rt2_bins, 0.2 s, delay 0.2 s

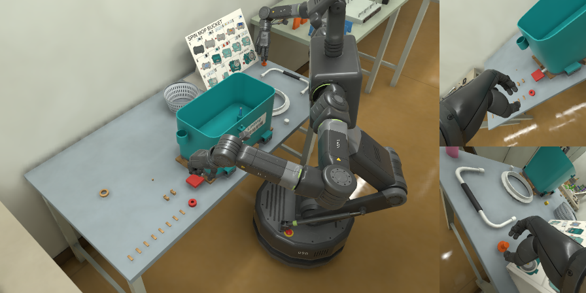R 298 -583 757, 0 0 -100, 3 100 0, 36, tips 15 21 124, 23 72 125, 7 72 125, -10 40 66, -22 39 59. L 431 448 925, 0 0 -100, -85 53 0, 22, tips 15 -28 124, 23 -65 125, 6 -66 125, -10 -40 66, -22 -40 59. Base. Camera 260 1221 1848, 11 -70 -71, -99 -16 0

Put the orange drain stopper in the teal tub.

0 128 128 122 128 128 128 194 128 130 128 128 126 128 128 125 128 128 128 128 128 128 128 128 128 128 128 128 128 197 128 128 128 128 128 128 128 128 128 128 128 128 128 128 128 128 128 128
